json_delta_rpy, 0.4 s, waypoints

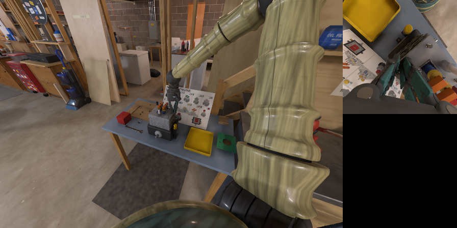R 668 -403 214, 0 0 -100, 41 91 0, 13. Base. Head -32 38. Camera 123 -46 684, 67 -42 -62, -53 -85 0

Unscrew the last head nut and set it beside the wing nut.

{"arm": {"position": {"x": 0.2, "y": -12.0, "z": -1.4}, "rotation": {"roll": -0.1, "pitch": 0.1, "yaw": 43.4}, "grip": 0.08}, "head": {"pan": 0.1, "tilt": -0.1}}
